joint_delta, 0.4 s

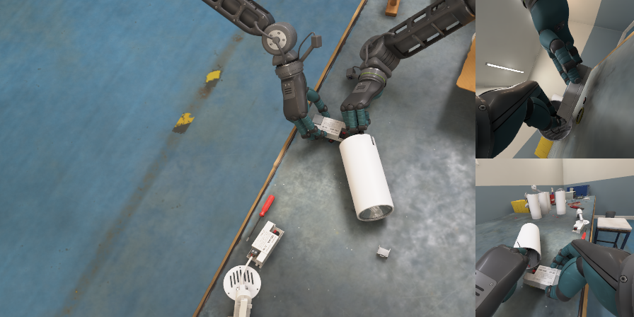R joints 50 1 -98 72 5 -36 118, 454 238 36, -7 62 -78, 99 10 -1, 34, tips 14 22 124, 23 71 125, 6 71 125, -10 43 56. L joints 26 58 -90 98 -66 -72 104, 469 326 38, 74 38 -55, -67 35 -66, 0, tips 14 -40 125, 17 -49 125, 6 -45 66, -10 -42 58. Torso joints 409. Base. Camera 1242 498 1352, -42 -27 -87, -42 90 -8

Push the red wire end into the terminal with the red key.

R500500500500500500500485t503531490i499483495m500487495r500499500 L489508498526497484487500t501489497i501507497m500500500r500500500 B500500500
